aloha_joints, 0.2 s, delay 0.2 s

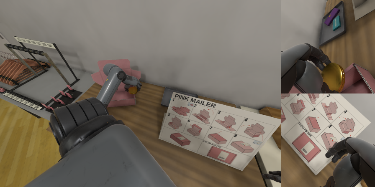R joints -15 36 16 138 69 -79 -25, 431 -279 916, 12 13 -98, 69 70 18, 73, tips 17 2 123, 28 92 125, 6 91 125, -17 91 121. L joints -20 22 36 136 54 -90 -42, 369 458 899, 12 20 -97, -86 50 -1, 61, tips 16 -9 124, 27 -87 125, 6 -86 124, -16 -80 121. Torso joints 630. Base. Head 49 48. Camera 102 60 1383, 44 51 -74, 76 -65 0
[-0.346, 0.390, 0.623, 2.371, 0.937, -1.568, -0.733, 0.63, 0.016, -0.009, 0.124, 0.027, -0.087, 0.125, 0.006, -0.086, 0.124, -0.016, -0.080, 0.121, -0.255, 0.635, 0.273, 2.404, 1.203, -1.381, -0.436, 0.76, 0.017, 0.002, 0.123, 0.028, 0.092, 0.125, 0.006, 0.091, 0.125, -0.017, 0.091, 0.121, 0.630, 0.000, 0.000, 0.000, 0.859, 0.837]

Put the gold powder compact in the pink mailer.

[-0.473, 0.291, 0.725, 2.332, 0.954, -1.485, -0.854, 0.48, 0.019, -0.025, 0.123, 0.026, -0.077, 0.125, 0.006, -0.080, 0.124, -0.016, -0.081, 0.120, -0.254, 0.636, 0.272, 2.402, 1.202, -1.380, -0.437, 0.76, 0.017, 0.002, 0.123, 0.027, 0.091, 0.125, 0.006, 0.091, 0.125, -0.016, 0.091, 0.121, 0.630, 0.000, 0.000, 0.000, 0.858, 0.837]
